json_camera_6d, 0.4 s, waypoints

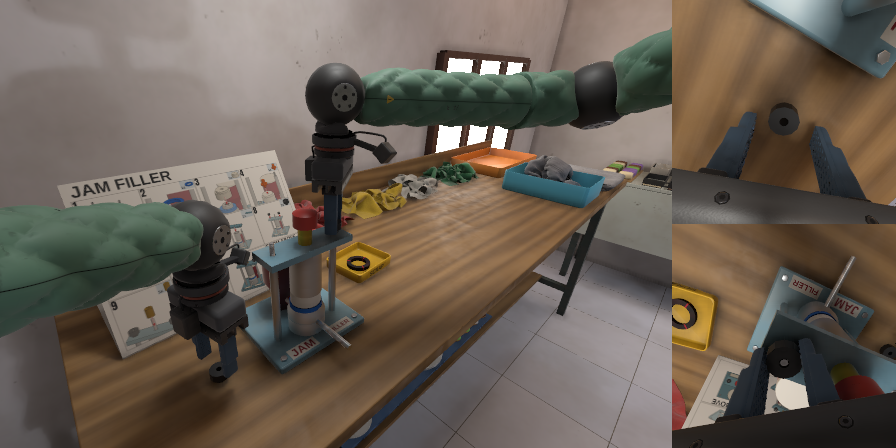R -5 -1 583, -2 91 42, -19 41 -89, 28. L -181 203 506, -2 91 42, 83 24 -50, 50. Base. Camera 443, 2 -91 -42
{"right": {"position": [-0.005, -0.001, 0.583], "rotation": [0.981, 0.095, -0.169, -0.193, 0.406, -0.893], "gripper": 0.028}, "left": {"position": [-0.181, 0.203, 0.506], "rotation": [0.552, -0.343, 0.760, 0.834, 0.244, -0.495], "gripper": 0.050}, "base": [0.000, 0.000, 0.000]}

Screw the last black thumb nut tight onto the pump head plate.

{"right": {"position": [-0.006, -0.002, 0.583], "rotation": [0.636, 0.330, -0.697, -0.771, 0.254, -0.584], "gripper": 0.000}, "left": {"position": [-0.181, 0.203, 0.506], "rotation": [0.552, -0.342, 0.760, 0.834, 0.244, -0.495], "gripper": 0.050}, "base": [0.000, 0.000, 0.000]}
